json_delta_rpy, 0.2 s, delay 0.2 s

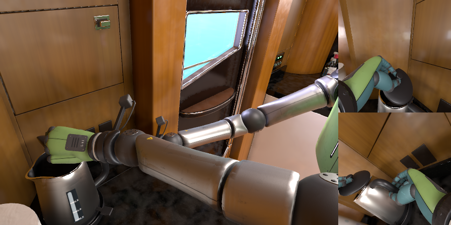R 747 259 142, 38 92 -8, 92 -38 -1, 17, tips 15 32 124, 22 63 125, 4 64 124, -12 64 122, -28 62 109. L 781 373 274, 73 -31 -61, -65 -60 -47, 1, tips 18 -33 124, 17 -55 124, 6 -44 63, -10 -42 57, -22 -41 52. Camera 386 689 640, 29 -80 -53, -93 -36 4

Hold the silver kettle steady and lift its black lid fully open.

{"right": {"position": {"x": 0.0, "y": -0.1, "z": 0.0}, "grip": 0.02}, "left": {"position": {"x": -3.5, "y": -9.4, "z": 6.1}, "rotation": {"roll": 7.6, "pitch": -3.0, "yaw": -0.4}, "grip": 0.00}}
